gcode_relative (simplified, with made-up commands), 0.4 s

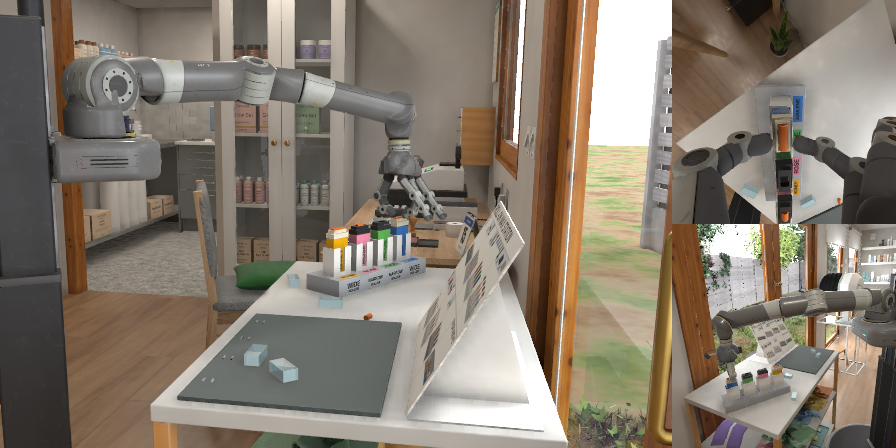R 810 79 155, 1 -5 -100, 33 -94 5, 24, tips 0 -26 158, 30 121 160, 0 21 160, -30 123 158. Base. Camera -69 -1455 438, 41 90 -17, 91 -41 1

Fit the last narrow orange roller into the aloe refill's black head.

G91 G1 X0.2 Y0.1 Z9.3 A0.0 B0.0 C0.0 S23.1
M100 (thumb) 0.0 0.9 0.0
M100 (index) 0.0 1.4 -1.4
M100 (ring) 0.0 1.3 -0.1
